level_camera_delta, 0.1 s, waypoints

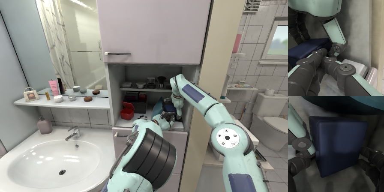R 228 445 778, 15 86 49, -8 -48 87, 97, tips 0 -58 176, 15 61 178, -15 61 178. L 200 460 688, 77 19 60, 58 17 -80, 0, tips 0 -27 171, 15 -30 191, -15 -30 191. Camera 515, 0 40 92, 100 0 0

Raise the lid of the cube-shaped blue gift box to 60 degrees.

R501509502502500501486t500529497i500472498m500469498 L501494505500500500500t500486488i500513498m500511499
